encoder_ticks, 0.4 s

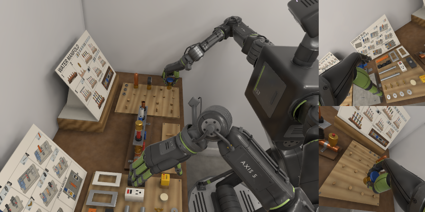R joints 95 90 -114 130 40 -61 74, 389 -385 931, 1 -1 -100, 95 -31 2, 15, tips 15 31 124, 24 59 125, 5 62 126, -10 43 56, -22 42 51. L joints 75 59 -50 106 64 -90 39, 519 298 1113, 0 0 -100, -100 0 0, 96, tips 15 12 123, 21 -106 124, 4 -106 125, -13 -107 122, -28 -104 102. Torso joints 449. Base. Camera 584 650 1635, -11 -76 -64, -99 8 8
3131,3076,752,3533,2499,1355,2892,15,15,31,124,24,59,125,5,62,126,-10,43,56,-22,42,51,2900,2715,1474,3258,2781,1028,2488,96,15,12,123,21,-106,124,4,-106,125,-13,-107,122,-28,-104,102,449,0,0,2048

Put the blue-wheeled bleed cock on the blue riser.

3206,2862,757,3541,2562,1214,3035,0,17,46,119,23,52,123,5,53,122,-10,44,56,-21,41,52,2897,2714,1481,3259,2781,1024,2487,96,15,12,123,21,-106,124,4,-106,125,-13,-107,122,-28,-104,102,448,0,0,2048
